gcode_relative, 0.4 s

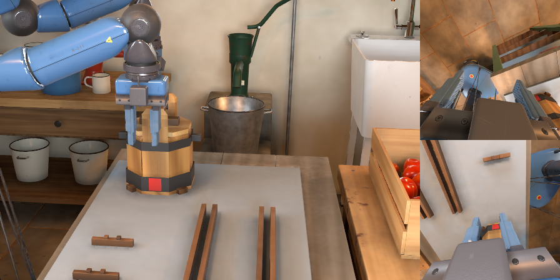R 333 -340 189, 0 0 -100, -83 56 0, 36. L 545 157 202, 0 0 -100, 34 -94 0, 94. Base. Camera -122 -1425 603, 46 82 -34, 88 -48 1

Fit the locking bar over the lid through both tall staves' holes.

M2
